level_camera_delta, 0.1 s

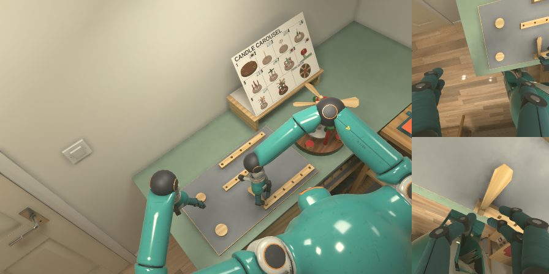R 61 1207 511, 13 98 -16, 39 9 92, 29, tips 0 -16 145, 12 41 146, -12 20 147. L -218 972 371, -1 100 0, 93 1 38, 126, tips 0 75 145, 12 -74 147, -12 -74 147. Base. Camera 1286, -12 82 56, 99 14 0

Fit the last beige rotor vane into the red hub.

R500504501500500500501t500500500i500500500m500500500 L500500500 B500500500
